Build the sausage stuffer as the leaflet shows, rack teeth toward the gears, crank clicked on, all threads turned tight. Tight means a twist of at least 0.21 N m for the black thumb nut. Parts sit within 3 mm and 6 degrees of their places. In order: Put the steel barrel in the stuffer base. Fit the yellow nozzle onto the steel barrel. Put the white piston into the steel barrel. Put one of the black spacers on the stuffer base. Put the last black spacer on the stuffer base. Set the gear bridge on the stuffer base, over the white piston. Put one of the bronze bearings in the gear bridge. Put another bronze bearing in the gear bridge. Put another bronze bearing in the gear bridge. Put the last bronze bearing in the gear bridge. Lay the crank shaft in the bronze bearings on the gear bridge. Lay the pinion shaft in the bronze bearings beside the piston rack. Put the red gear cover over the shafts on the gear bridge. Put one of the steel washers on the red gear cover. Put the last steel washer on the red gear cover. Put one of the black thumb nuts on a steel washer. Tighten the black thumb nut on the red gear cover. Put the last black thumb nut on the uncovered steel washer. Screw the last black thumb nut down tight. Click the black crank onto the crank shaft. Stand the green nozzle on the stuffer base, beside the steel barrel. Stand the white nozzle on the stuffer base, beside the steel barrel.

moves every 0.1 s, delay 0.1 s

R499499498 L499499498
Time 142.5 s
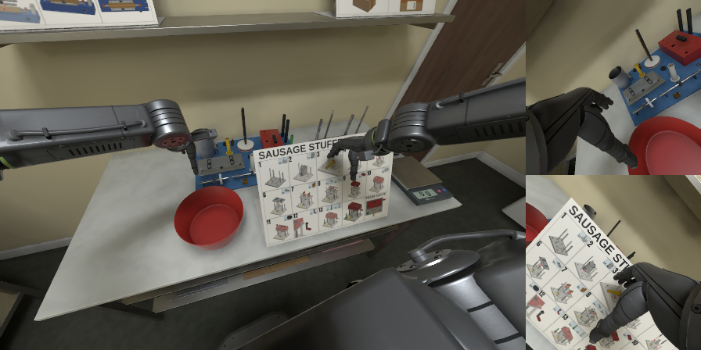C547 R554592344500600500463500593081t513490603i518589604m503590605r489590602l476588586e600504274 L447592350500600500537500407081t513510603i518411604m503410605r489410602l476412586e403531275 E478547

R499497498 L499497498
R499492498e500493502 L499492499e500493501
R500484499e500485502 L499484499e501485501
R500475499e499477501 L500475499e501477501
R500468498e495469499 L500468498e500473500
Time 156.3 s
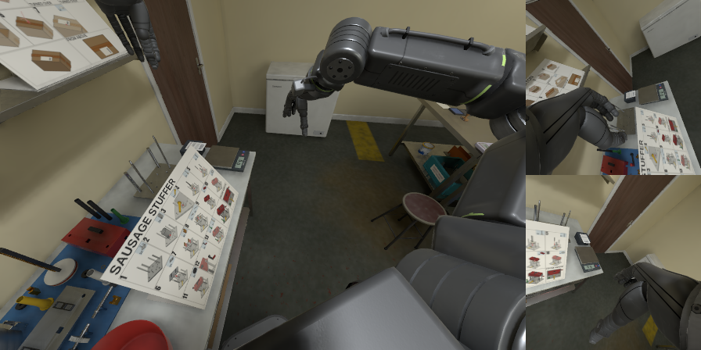C547 R520566359500600500463500593081t513490603i518589604m503590605r489590602l476588586e597532306 L447527349500600500537500407028t512481605i518441605m503440605r490440602l477438592e421498261 E478547

hold
hold
hold
hold
hold
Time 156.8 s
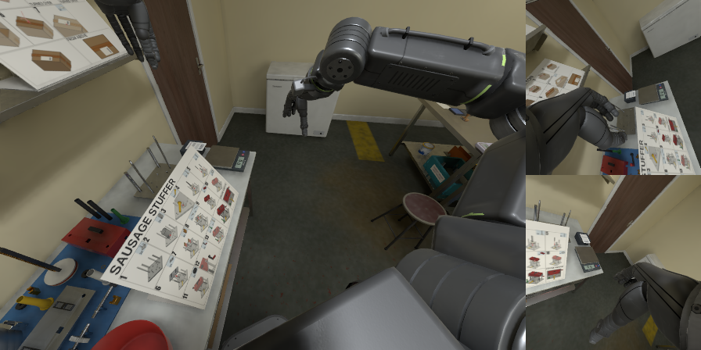C547 R520566359500600500463500593081t513490603i518589604m503590605r489590602l476588586e598532306 L447527349500600500537500407028t512481605i518441605m503440605r490440602l477438592e421498261 E478547

hold
R499502498 L499502498
R499506498e499507501 L499507498e500508502
R499512498e499513501 L499512498e501514502
R499518498e499519501 L499518498e501521502
R499523498e499523501 L499523498e501525502
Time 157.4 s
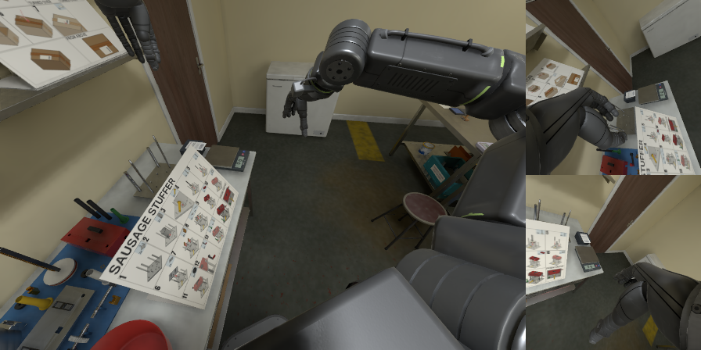C547 R520567359500600500463500593081t513490603i518589604m503590605r489590602l476588586e598532306 L447527349500600500537500407028t512481605i518441605m503440605r490440602l477438592e421498261 E478547

R500528498e499527501 L499529498e499528501
R500532498e500529501 L499532498e498530501
R499531498e499529501 L499531498e499529501
R499528498e499528501 L499528498e500529502
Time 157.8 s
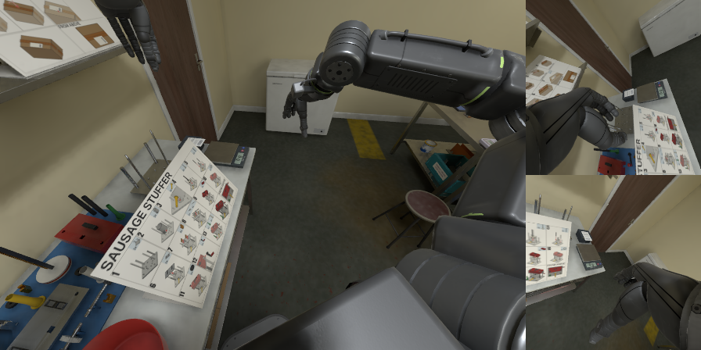C547 R520567359500600500463500593081t513490603i518589604m503590605r489590602l476588586e598532306 L447528349500600500537500407028t512481605i518441605m503440605r490440602l477438592e421498261 E478547

R499526498e499527501 L499527498e501528502
R500527498e499527501 L500527498e500528502
R500526499e499526501 L500526498e500527502
R499525499e499525501 L500525498e500527502
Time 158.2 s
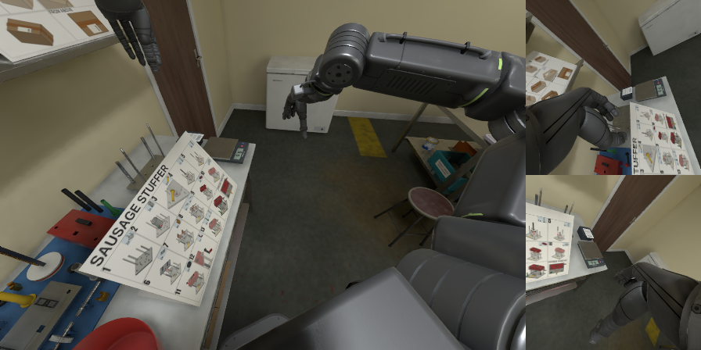C547 R520568359500600500463500593081t513490603i518589604m503590605r489590602l476588586e598532306 L447529349500600500537500407028t512481605i518441605m503440605r490440602l477438592e421498261 E478547

R499524499e499525501 L499525498e501527501
R499524498e499526501 L499525498e501528501
R499526498e499527501 L499526498e501528501
R499526498e499527501 L499526498e501528501
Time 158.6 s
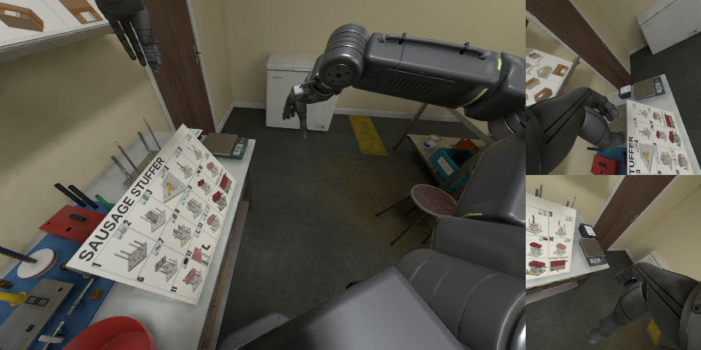C547 R520568359500600500463500593081t513490603i518589604m503590605r489590602l476588586e598532306 L447529349500600500537500407028t512481605i518441605m503440605r490440602l477438592e421498261 E478547

R500526498e499527501 L499526498e501528501
R500527498e499527501 L499527498e500529501
R500526498e499527501 L499526498e501529502
R499527498e499527501 L499527498e500529502
